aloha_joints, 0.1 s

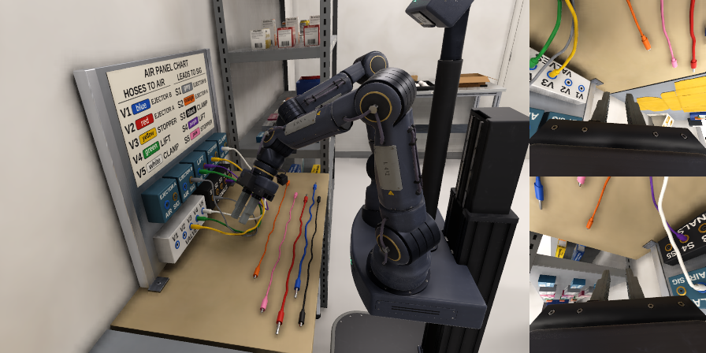R joints -32 15 -2 105 -63 77 103, 462 -217 1040, 41 -55 -73, 80 60 0, 26. L joints -48 20 -24 107 -58 66 104, 471 202 1004, 42 52 -74, -78 62 -1, 26. Torso joints 431. Base. Camera 212 873 1441, 24 -88 -42, -97 -23 -7
[-0.838, 0.346, -0.412, 1.872, -1.014, 1.146, 1.809, 0.24, -0.552, 0.257, -0.038, 1.836, -1.094, 1.337, 1.806, 0.23, 0.431, 0.000, 0.000, 0.000]

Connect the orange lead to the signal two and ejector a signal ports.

[-0.850, 0.377, -0.433, 1.897, -0.971, 1.209, 1.952, 0.24, -0.524, 0.287, -0.084, 1.898, -1.104, 1.343, 1.973, 0.23, 0.431, 0.000, 0.000, 0.000]
